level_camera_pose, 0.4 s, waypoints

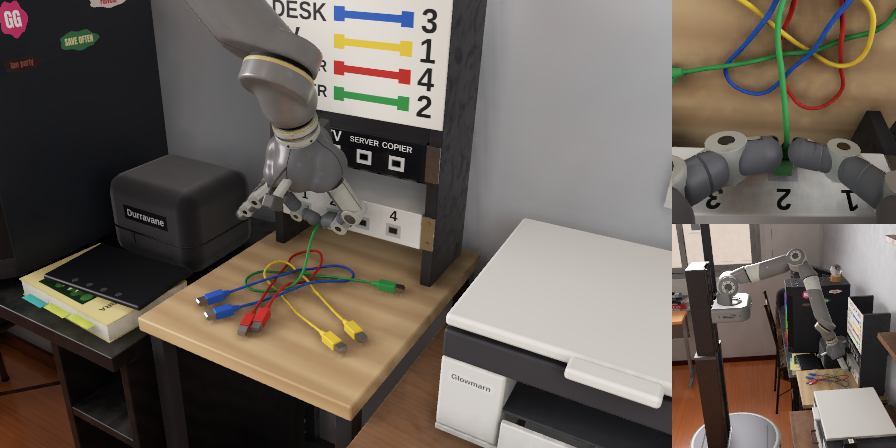R -18 417 861, 17 92 36, -87 -3 49, 3, tips 0 -14 156, 30 125 157, 0 13 160, -30 125 157. Camera 495, 0 44 90, 100 0 0
R495604465517592536413497549003t500500500i500500500m500500500r500500500

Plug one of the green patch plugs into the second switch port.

R495604466516592536412496548005t500497504
